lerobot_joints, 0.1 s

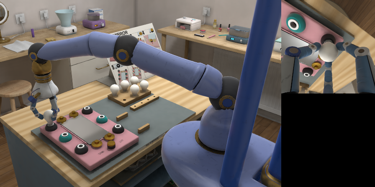R joints -29 66 -2 40 2 76 26, 602 304 102, 0 0 -100, 100 3 0, 39, tips 0 -27 146, 24 14 146, -23 14 146. Torso joints 573. Base. Camera -315 753 696, 61 -64 -46, -72 -69 1
{"j1.pos": -28.9, "j2.pos": 65.8, "j3.pos": -2.0, "j4.pos": 39.5, "j5.pos": 2.3, "j6.pos": 75.9, "j7.pos": 25.6, "grip.pos": 27, "thumb_x.pos": 0.0, "thumb_y.pos": -26.9, "thumb_z.pos": 146.3, "index_x.pos": 23.9, "index_y.pos": 14.5, "index_z.pos": 146.1, "middle_x.pos": -23.4, "middle_y.pos": 14.4, "middle_z.pos": 146.3, "t1.pos": 572.5, "forward.pos": 0.0, "left.pos": 0.0, "turn_left.pos": 0.0}

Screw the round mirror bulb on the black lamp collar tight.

{"j1.pos": -30.5, "j2.pos": 65.9, "j3.pos": -6.8, "j4.pos": 39.7, "j5.pos": 6.9, "j6.pos": 75.7, "j7.pos": 51.9, "grip.pos": 17, "thumb_x.pos": 0.0, "thumb_y.pos": -13.5, "thumb_z.pos": 141.6, "index_x.pos": 8.5, "index_y.pos": 3.5, "index_z.pos": 139.1, "middle_x.pos": -7.8, "middle_y.pos": 3.9, "middle_z.pos": 139.2, "t1.pos": 572.5, "forward.pos": 0.1, "left.pos": 0.1, "turn_left.pos": 0.0}
